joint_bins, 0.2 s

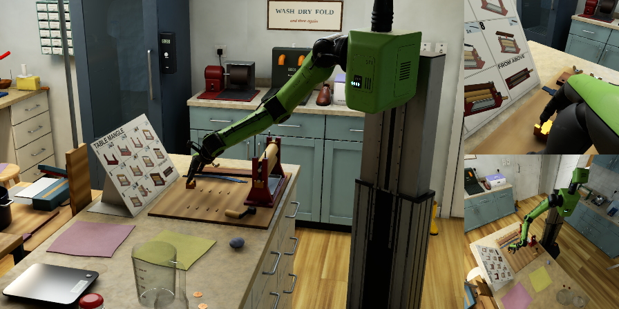R joints -6 44 77 -79 140, 341 -615 74, 33 -29 -90, -64 -77 1, 29, tips 15 16 124, 15 77 125, 6 43 74, -10 40 66. Torso joints 901. Base. Camera 1566 995 889, -63 -70 -34, -74 67 -1

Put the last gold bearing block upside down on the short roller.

121 128 128 121 152 76 128 128 128 128 128 128 128 128 128 128 128 128 128 128 128 128
